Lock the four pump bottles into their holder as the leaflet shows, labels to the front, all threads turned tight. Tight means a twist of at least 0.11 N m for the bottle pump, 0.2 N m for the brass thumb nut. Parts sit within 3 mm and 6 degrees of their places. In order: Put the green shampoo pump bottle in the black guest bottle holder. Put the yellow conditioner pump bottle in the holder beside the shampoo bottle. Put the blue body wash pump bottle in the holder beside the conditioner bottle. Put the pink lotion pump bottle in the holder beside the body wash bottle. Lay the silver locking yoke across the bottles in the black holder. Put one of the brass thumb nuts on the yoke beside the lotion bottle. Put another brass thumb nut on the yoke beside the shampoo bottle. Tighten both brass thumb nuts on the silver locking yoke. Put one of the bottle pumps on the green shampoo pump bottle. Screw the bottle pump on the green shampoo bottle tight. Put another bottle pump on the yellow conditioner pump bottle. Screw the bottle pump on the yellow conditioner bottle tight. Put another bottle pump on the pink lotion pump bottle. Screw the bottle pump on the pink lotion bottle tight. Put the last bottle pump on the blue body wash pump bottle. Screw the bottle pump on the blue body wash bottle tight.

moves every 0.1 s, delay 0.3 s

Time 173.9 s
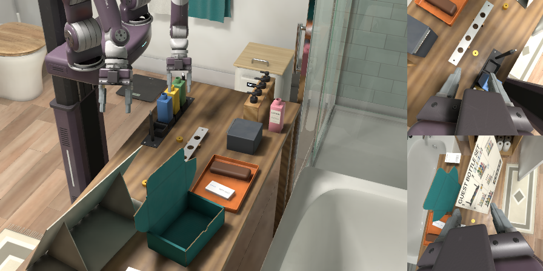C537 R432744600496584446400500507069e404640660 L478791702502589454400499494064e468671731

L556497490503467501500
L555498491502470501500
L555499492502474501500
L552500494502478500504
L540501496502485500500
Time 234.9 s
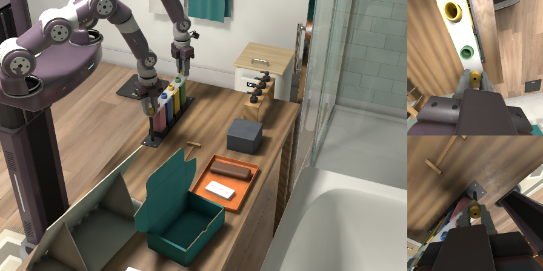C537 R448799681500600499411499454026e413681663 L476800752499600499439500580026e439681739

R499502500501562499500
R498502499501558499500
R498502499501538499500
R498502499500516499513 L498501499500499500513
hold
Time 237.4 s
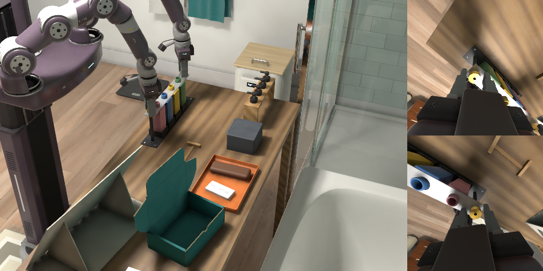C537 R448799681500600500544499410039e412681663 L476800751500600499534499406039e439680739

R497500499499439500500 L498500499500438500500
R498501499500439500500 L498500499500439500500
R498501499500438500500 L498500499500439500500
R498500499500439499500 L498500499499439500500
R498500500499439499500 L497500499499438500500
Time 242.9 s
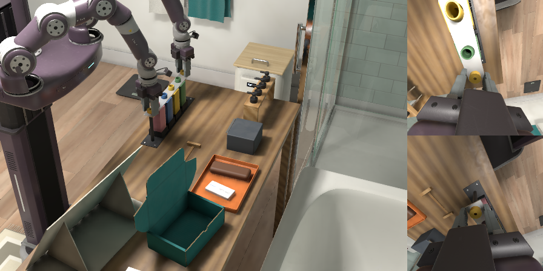C537 R448800681500600500419500559040e412682663 L477800751500600499426501568039e440680739

R498500499499439500500 L498500500500439500500
R498501499499438500500 L498500499499439500500
R498501499500438500500 L497500499499439500500
R498501499500439500500 L498499499499439501500
R498500499500439500500 L498499499499439501500
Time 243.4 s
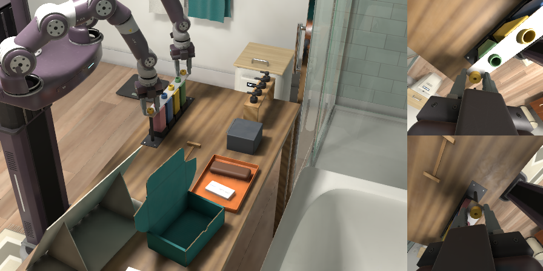C537 R448800680500600500411500454040e412682663 L477800752501600500407500464039e439680739

R498500499499439500500 L498500499499439500500
R498500499499438500500 L497500499499438500500
R497500499500438500500 L497500499499438500500
R498500499500438500500 L498500499499438500500
R498501499500439499500 L498500499499439500500
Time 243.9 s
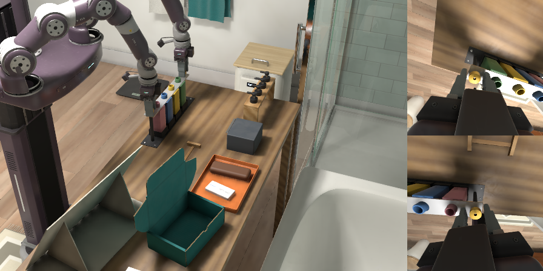C537 R448800680500600500501500400040e412682663 L477800751500600499490499401039e440680739

R498501499499439499500 L498499499499439500500
R497500499499439500500 L498499500499439500500
R497500500499439500500 L498499500500439500500
R498501499500438500500 L498500499499438501500
R498501499500439500500 L498500499499439500500
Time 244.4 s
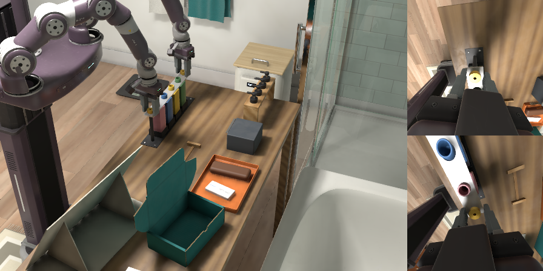C537 R448800680500600500590500456040e411682663 L476800751500600499584499447039e440680739

R498500499499439500500 L498500499499438500500
R498500499499439499500 L498499499500439500500
R498500499500438499500 L498499499500439500500
R498500499500438500500 L498500499499438500500
R498500499500439500500 L498500499499438500500
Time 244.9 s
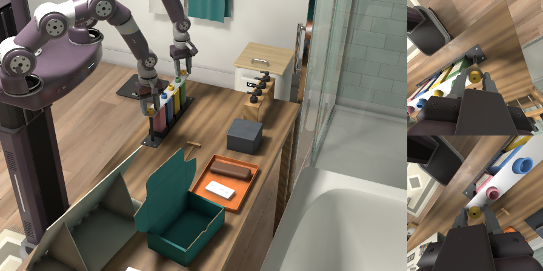C537 R448800681500600500579500561040e411682663 L476800752500600499586500552039e440680739

R498501499500443500500 L498500499500443500500
R498500499500463499500 L498500499500463500500
R498500499500486499500
hold
R497501499500500500500
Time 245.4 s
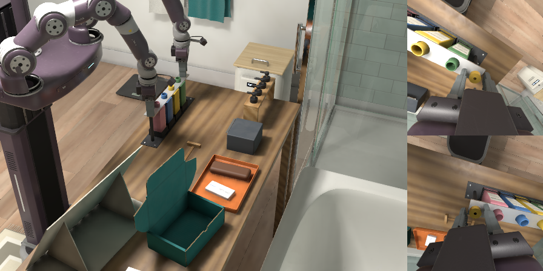C537 R448800680500600500486500599040e411682662 L477800751500600499497501600039e441680739

L498499499500500500500
hold
R498500499500500500473 L498500499500500500474
R498500500
R498500500500504500500 L498500499500504500500
R498500500500525500500 L498500499501525500500
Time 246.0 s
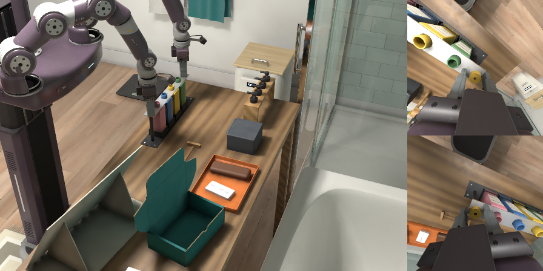C537 R448800680500600500481500598040e411682662 L477800751500600499492501600036e441679739

R498500500500547500500 L498500499501547499500
R498500500501559500500 L498500499501559499500
R498500500501562500500 L498500499501562500500
R498500500501563500500 L498500499501562500500
R499500500501562500500 L498500499501562500500
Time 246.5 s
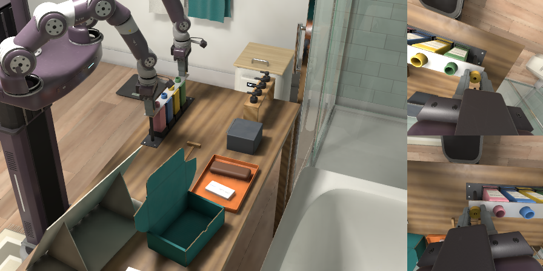C537 R448800680500600500524500597025e411682663 L477800752500600499536500593026e441680739

R499500500501562500500 L498500499500561499500
R499500500501562500500 L498500499500561499500
R499500500501562499500 L498500499501561499500
R499500500501562499500 L498500500501561499500
R499500500501562499500 L498500499501562499500
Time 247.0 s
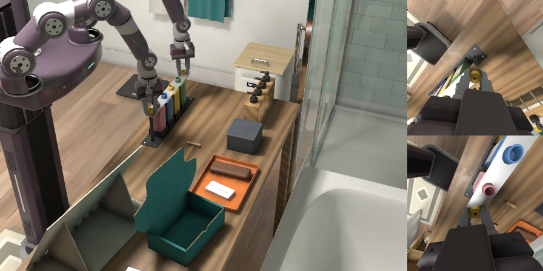C537 R448800680499600500598501521025e411683662 L476800751500600499600500510026e441680739

R499500500500562499500 L498500499501562500500
R500500500500562499500 L498500499501562500500
R500500500501562499500 L499500499501562500500
R500500500501562499500 L499500499501561499500
R500500500501562499500 L499500499501561499500
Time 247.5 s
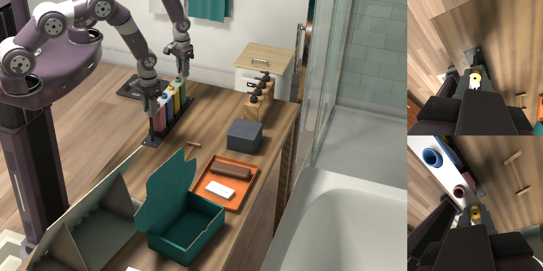C537 R448800680499600499563500422026e411683662 L476800751500600499553499415026e441680739

R500500500501562499500 L499500499501561499500
R500500500501562499500 L499500499501561500500
R500500500501562499500 L499500499501562499500
R500500499500562499500 L499500499501562499500
R500500499500562499500 L498500499501561499500
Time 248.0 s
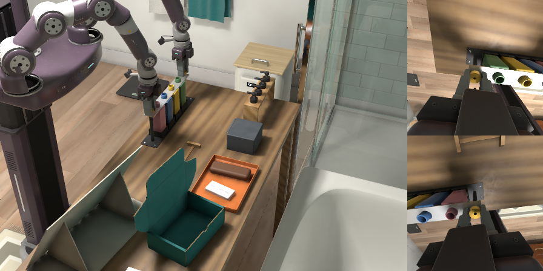C537 R448800681499600500458499409025e411683662 L476800752500600499448499414026e441680739

R500500499500562499500 L498500499502561499500
R499500499501562499500 L498500498502562499500
R499500499500562499500 L498500498501562499500
R499500499500561499500 L498500498500561499500
R499500499500558499500 L498500498500557499500
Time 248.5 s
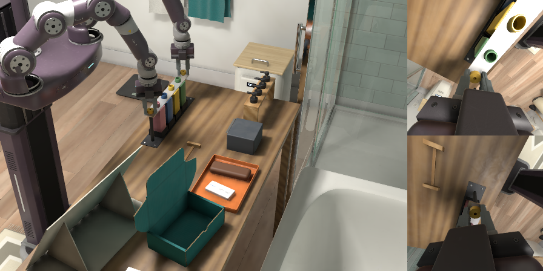C537 R448800681499600500400499497025e411683662 L476800752499600500400499509026e441680739

R499500499500537499500 L498500499500536499500
R499500499500514499514 L498500499500515499514
R499500499500502499500
hold
hold
